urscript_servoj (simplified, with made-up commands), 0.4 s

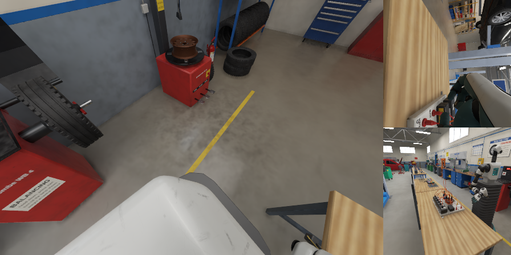R joints -19 14 114 -47 -82 31, 272 -440 135, -28 -62 -73, 81 -56 16, 13, tips 17 27 107, 17 67 108, 7 44 74, -10 40 66, -21 39 59. Torso joints 444. Base. Head 50 55. Camera 35 55 736, 37 44 -82, 77 -64 0
servoj([-0.3328, 0.2407, 1.9963, -0.8118, -1.4299, 0.5334])
rq_move(219)
set_thumb([0.017, 0.027, 0.107])
set_index([0.017, 0.067, 0.108])
set_middle([0.007, 0.044, 0.074])
set_ring([-0.010, 0.040, 0.066])
set_little([-0.021, 0.039, 0.059])
set_torso([0.444])
set_base([0.000, 0.000, 0.0000])
set_head([0.8732, 0.9610])

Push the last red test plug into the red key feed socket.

servoj([-0.3358, 0.2573, 1.9912, -0.7953, -1.4297, 0.5437])
set_thumb([0.017, 0.026, 0.106])
set_index([0.017, 0.068, 0.108])
set_ring([-0.010, 0.040, 0.065])
set_little([-0.022, 0.039, 0.059])
set_base([-0.010, 0.062, 0.0000])
set_head([0.8717, 0.9610])
